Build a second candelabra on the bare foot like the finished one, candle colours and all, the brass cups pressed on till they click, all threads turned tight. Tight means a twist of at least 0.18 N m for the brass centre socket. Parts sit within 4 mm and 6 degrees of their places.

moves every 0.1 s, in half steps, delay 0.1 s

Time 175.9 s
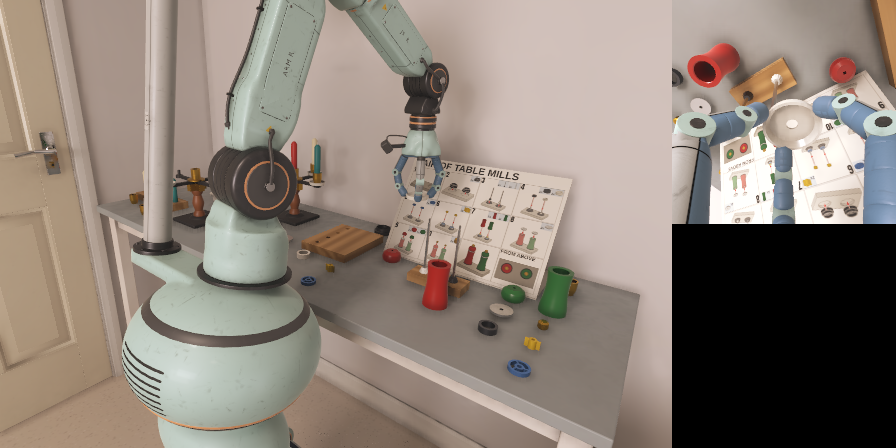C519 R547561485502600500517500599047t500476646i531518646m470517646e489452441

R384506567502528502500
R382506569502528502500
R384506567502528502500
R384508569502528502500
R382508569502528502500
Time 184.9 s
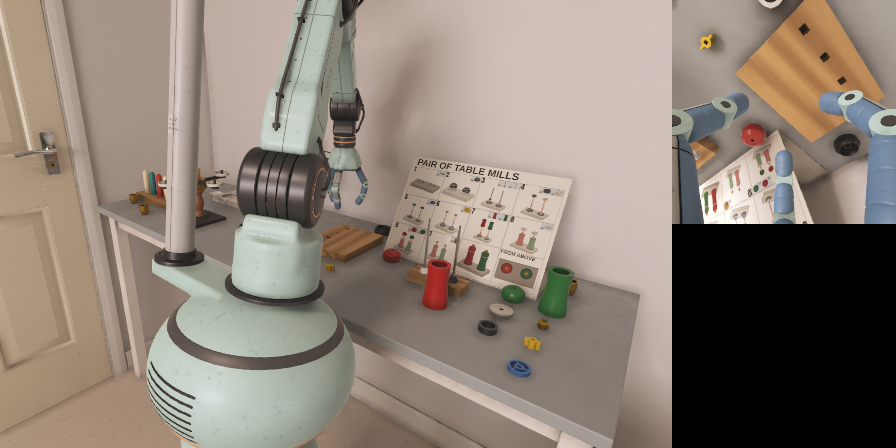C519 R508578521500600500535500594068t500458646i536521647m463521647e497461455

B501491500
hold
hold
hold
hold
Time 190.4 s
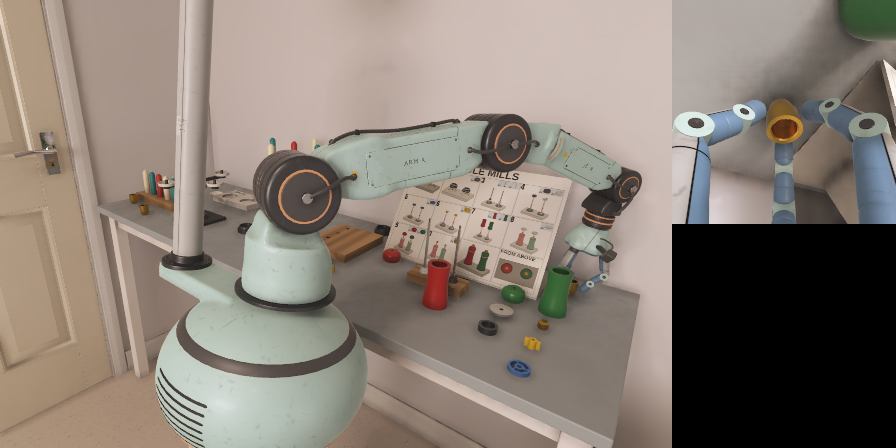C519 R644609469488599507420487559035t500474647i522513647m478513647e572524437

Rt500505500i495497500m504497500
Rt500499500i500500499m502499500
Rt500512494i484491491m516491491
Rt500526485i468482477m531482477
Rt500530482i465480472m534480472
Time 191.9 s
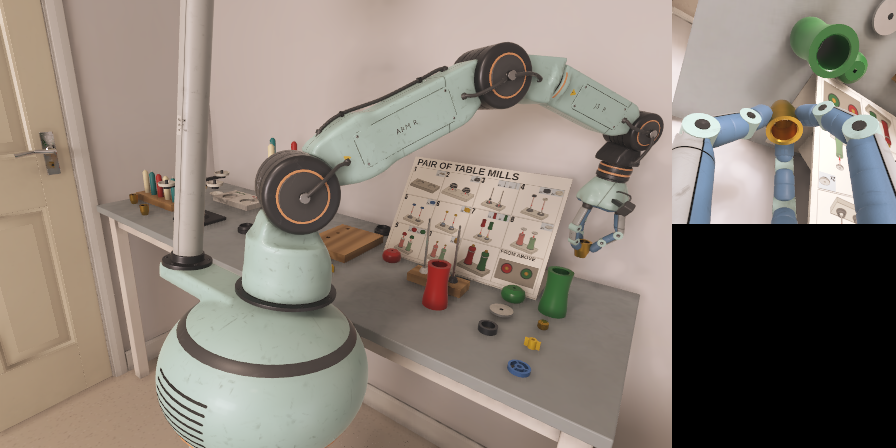C519 R636577458488599507421486560023t500480645i517510645m484510645e563494431

R383444517500502500500
R378452520
R381454518
R381454518
R381456516500502502500
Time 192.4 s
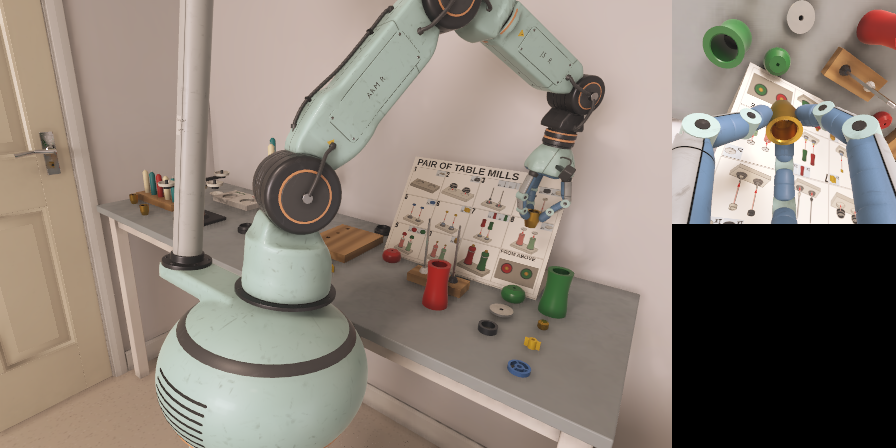C519 R606563461489599507422487561023t500480645i517510645m484510645e537466430

R387458515
R406464512
R434474509
R463486507
R486494502
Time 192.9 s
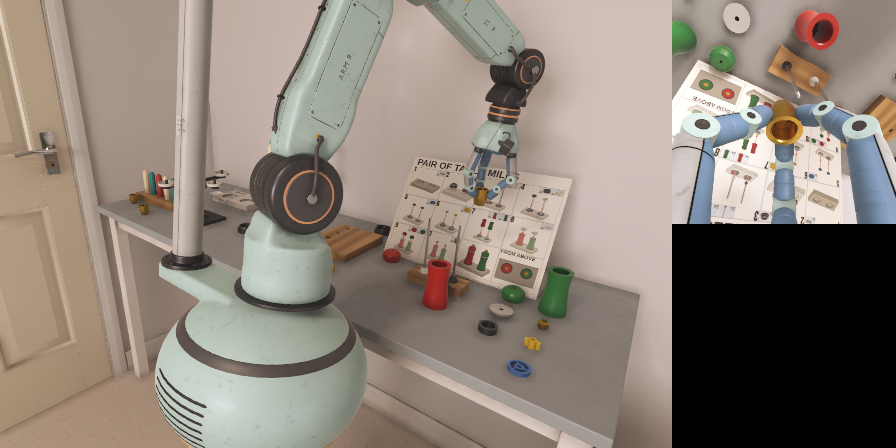C519 R579553464490599507422487562023t500480645i517510645m484510645e515454426

R498498502500500502500
hold
hold
hold
hold
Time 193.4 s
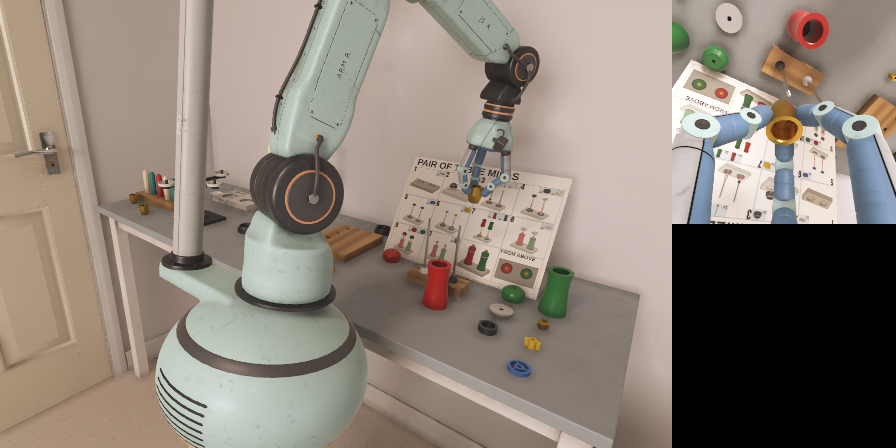C519 R577552465488599507422486562023t500480645i517510645m484510645e514453426

B500501500
B500503500
B499504500
B499506500
B499507500
B499509500
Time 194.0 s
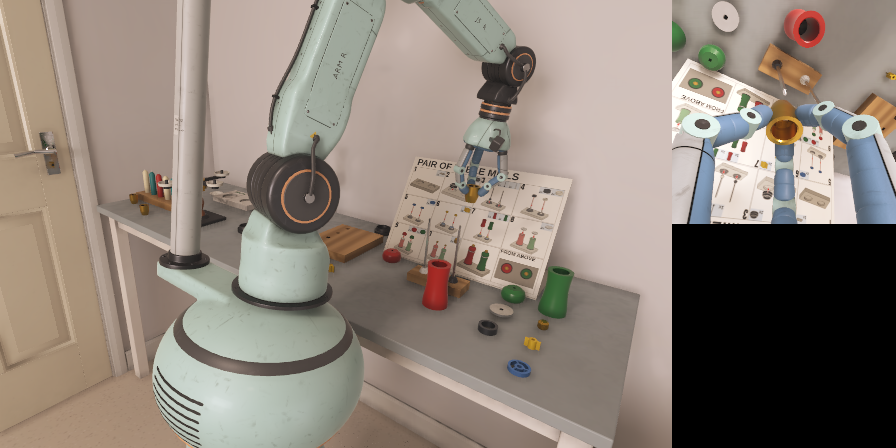C519 R575552466488599507422486562023t500480645i517510645m484510645e513453427

B498511500
B498513500
B498514500
B498515500
R500500500 B498517500
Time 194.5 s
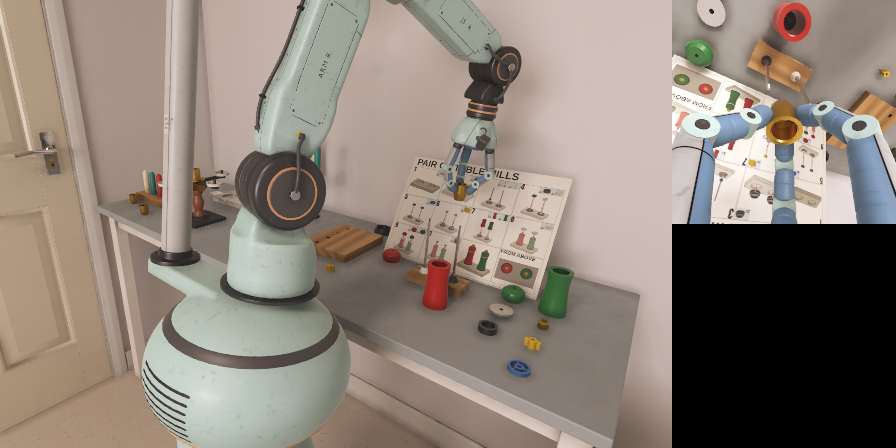C519 R570552469488599507422486562023t500480645i517510645m484510645e508453430

B498519500
B497520500
B497522500
B497523500
B496525500
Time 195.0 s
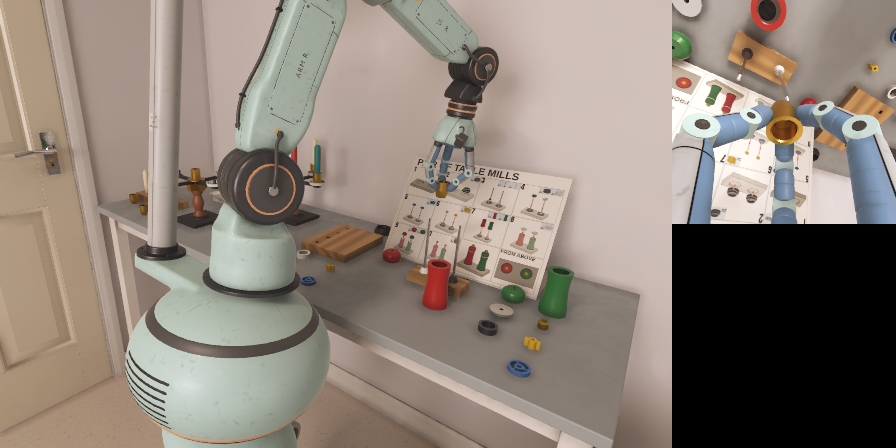C519 R561552474488599507422486562023t500480645i517510645m484510645e499453435

B496526499
B496527499
B496528500
B496530500
B496531500
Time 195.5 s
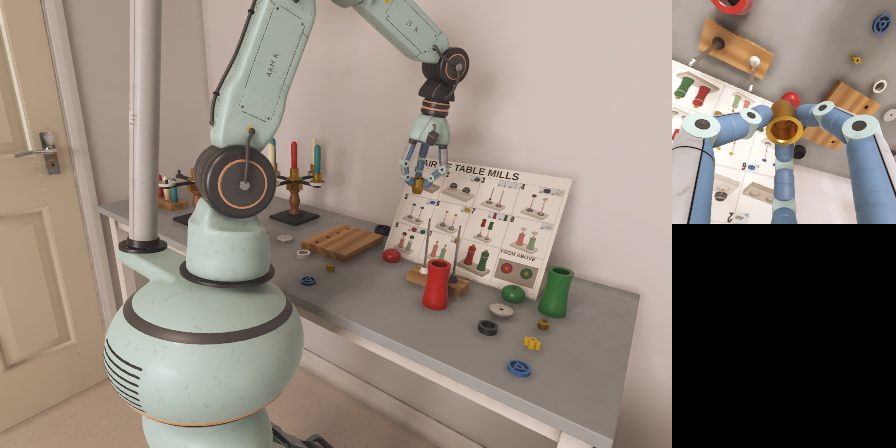C519 R548552482488599507422486562023t500480645i517510645m484510645e486453442

B495532500
B495533500
B495534500
B495535500
B495536500
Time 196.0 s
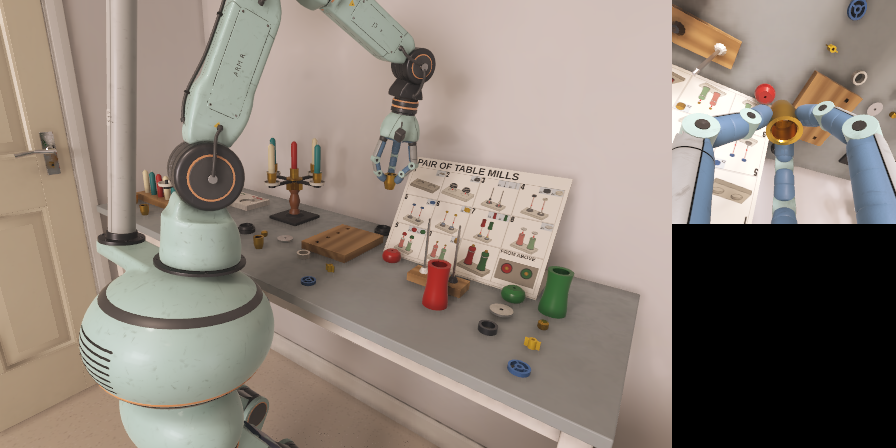C519 R532552491488599507422486562023t500480645i517510645m484510645e471453452

B495537500
B495538500
B495538499
B494539499
B494540500
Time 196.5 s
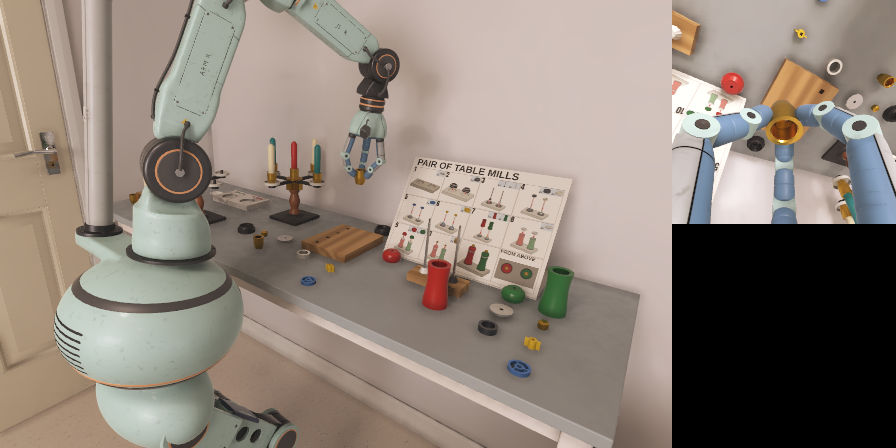C519 R515552502488599507423486562023t500480645i517510645m484510645e454453462

B494540500
B495540500
B495540500
B494541500
B494542500
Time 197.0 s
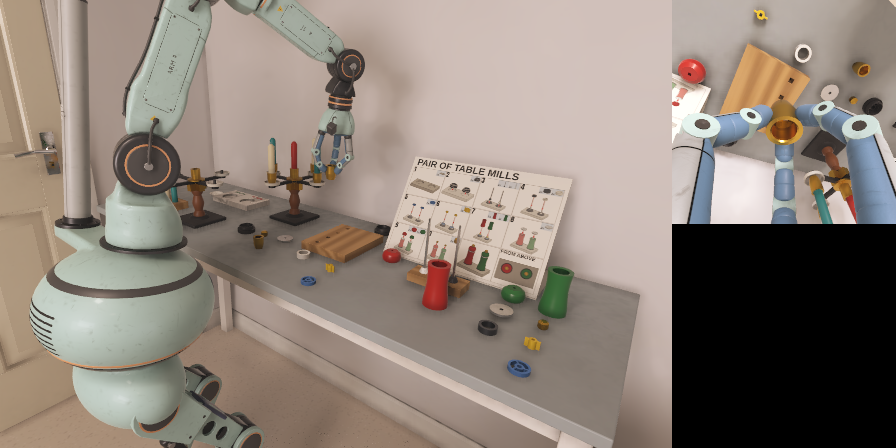C519 R496552513488599507423486562023t500480645i517510645m484510645e435453474

B494542500
B494542500
B494541499
B494541499
B494540500
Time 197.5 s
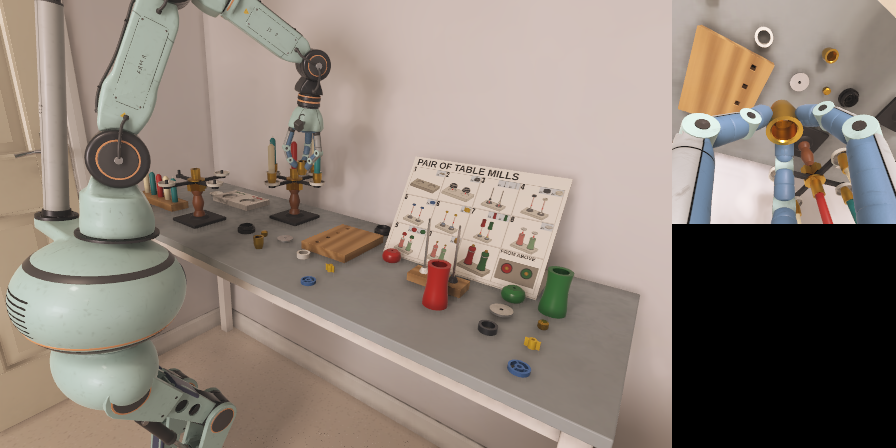C519 R477552525488599507423486562023t500480645i517510645m484510645e416453485

B494540500
B494541500
B495540500
B495540500
B495540500
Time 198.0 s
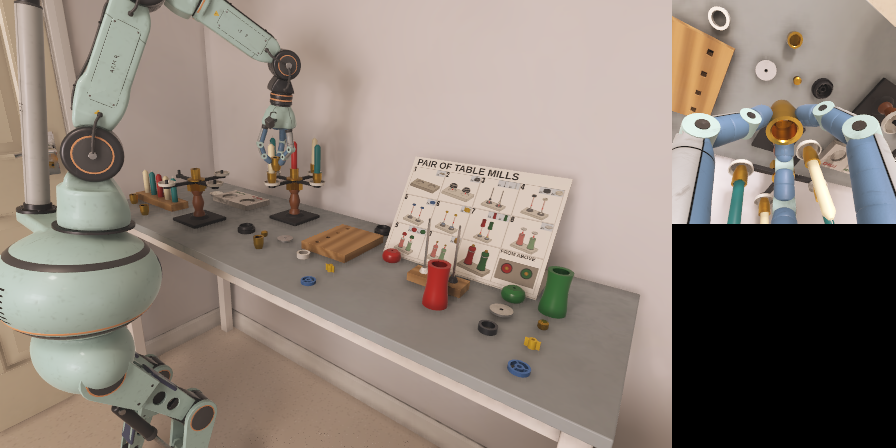C519 R458552537488599507423486562023t500480645i517510645m484510645e397453497

B494538500
B494538500
B495538500
B495537499
B495536499
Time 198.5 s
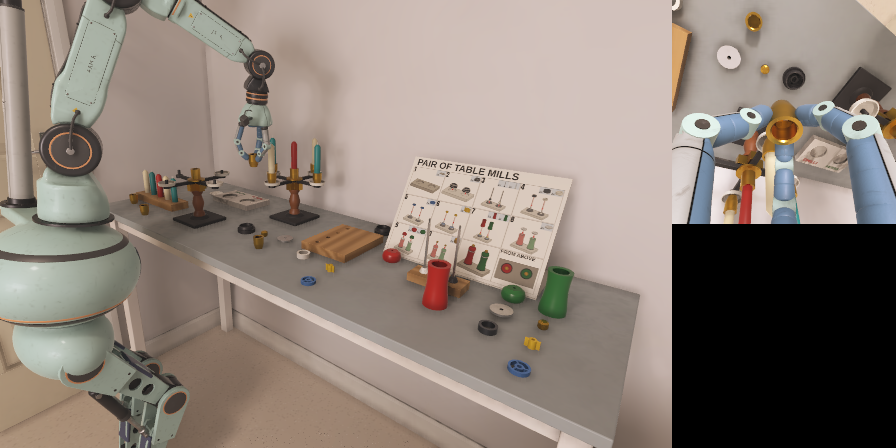C519 R440552548488599507423486562023t500480645i517510645m484510645e378453508

B495535500
B495533500
B495532500
B496532500
B496531500
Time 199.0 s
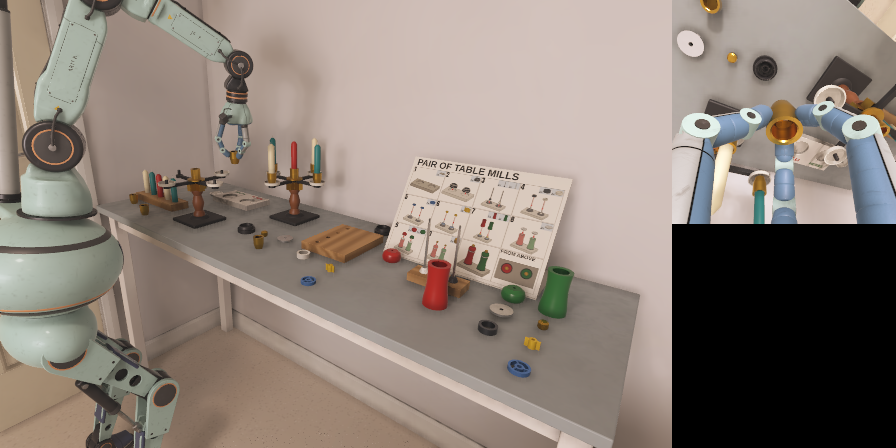C519 R424552557488599507423486562023t500480645i517510645m484510645e362453518

B496530500
B496529500
B496527500
B496526500
B496524500
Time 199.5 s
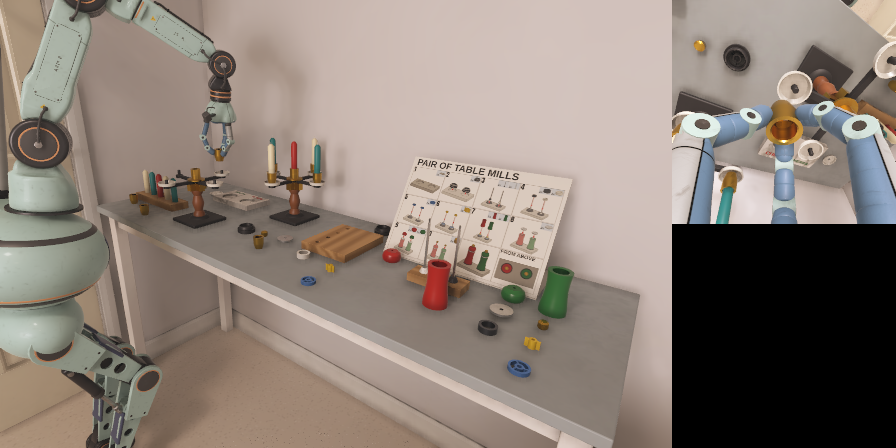C519 R410552565488599507423486562023t500480645i517510645m484510645e349453526

B497523500
B497521500
B497520499
B497519499
B498517500
